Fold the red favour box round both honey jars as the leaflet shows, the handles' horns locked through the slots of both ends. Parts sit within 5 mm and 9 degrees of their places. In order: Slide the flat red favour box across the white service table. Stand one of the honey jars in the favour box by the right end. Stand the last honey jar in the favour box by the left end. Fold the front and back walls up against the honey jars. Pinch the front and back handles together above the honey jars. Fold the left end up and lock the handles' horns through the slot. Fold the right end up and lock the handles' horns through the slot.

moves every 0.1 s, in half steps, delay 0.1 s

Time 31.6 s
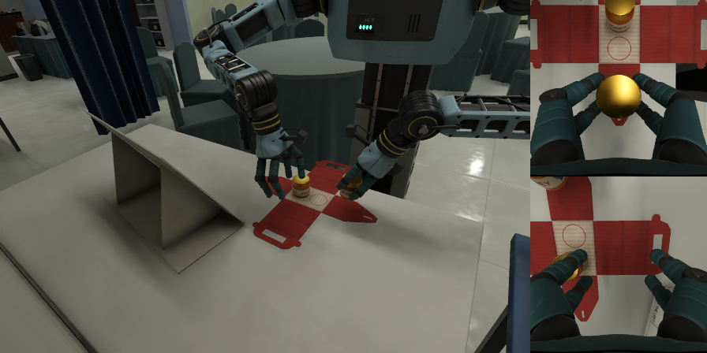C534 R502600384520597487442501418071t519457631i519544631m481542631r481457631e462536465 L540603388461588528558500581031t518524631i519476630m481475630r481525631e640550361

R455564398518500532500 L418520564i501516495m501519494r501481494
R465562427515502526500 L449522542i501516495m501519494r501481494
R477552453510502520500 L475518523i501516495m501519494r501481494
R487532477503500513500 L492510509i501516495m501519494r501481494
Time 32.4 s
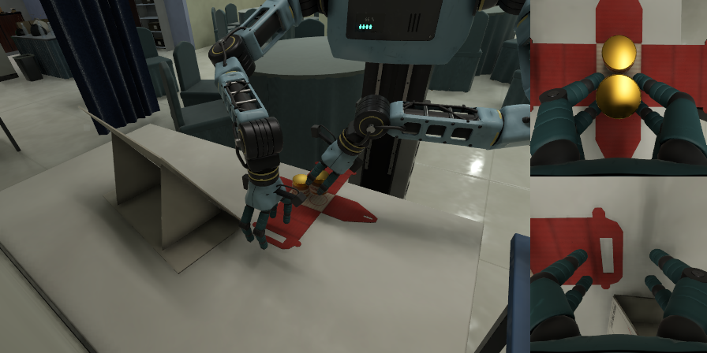C534 R493613365500600500442500418071t519457631i519544631m481543631r481457631e476540438 L526608399460588528558500582031t518524631i519476630m481475630r481525631e622558366

Li501516495m501519494r501481494
Li501516495m501519494r501481494
Li501516495m501519494r501481494
Li501516495m501519494r501481494
R500498503
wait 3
Rm500501500
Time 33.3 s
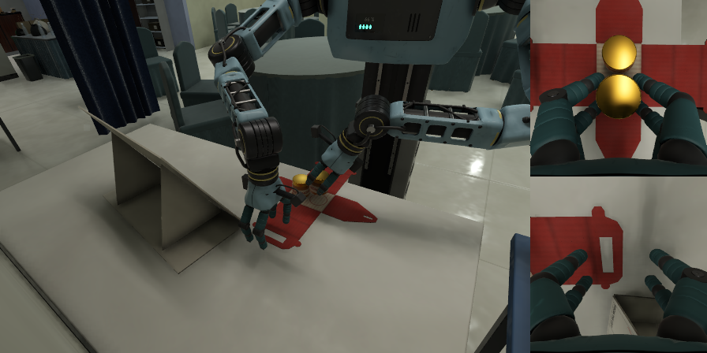C534 R493613365500600500442500418071t519457631i519544631m481543631r481457631e476540438 L526608399460587528558500582031t518524631i519476630m481475630r481525631e622558366

Rt500497501i500503501m500504501r500496501
Rt500489502i500510502m500511502r500489502
Rt500483501i500518501m500518501r500482501
Rt500482499i500519499m500519499r500481499
hold
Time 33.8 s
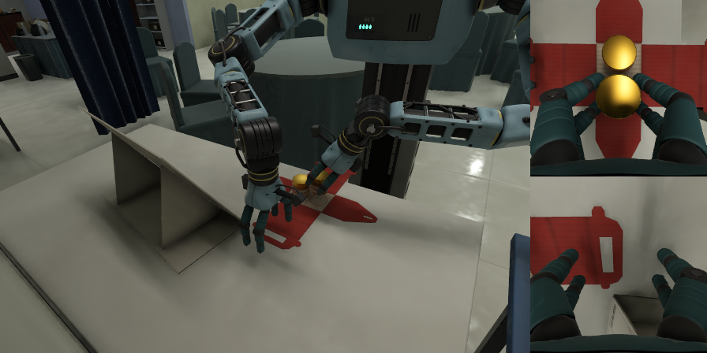C534 R493613365500600500442500418098t519443632i519556633m481556632r481444632e476540438 L526608399460587528558500582031t518524631i519476630m481475630r481525631e622558366

Rm500507499r500493499
hold
hold
R500500503t499506500i500494500m500494500r500506500 L501506501
R501504504t499512500i500488500m500488500r500512500 L501514501
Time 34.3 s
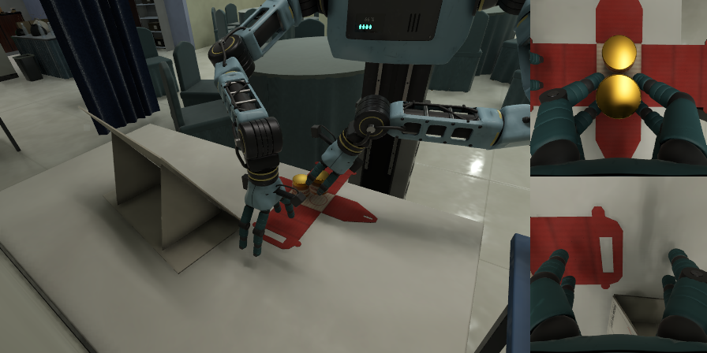C534 R493613365500600500442500418112t519434631i519566631m481566631r481434631e476540438 L526608399460587528558500582031t518524631i519476630m481475630r481525631e622558366

R503508503t500512500i500488500m500489500r500512500 L500524503e497502500
R501510501t500512500i500489500m500489500r500511500 L500530503
R501512501t500512498i500489500m500489500r500511500 L501532501
R501512501t500512493i500489496m500489498r500511497 L501526501
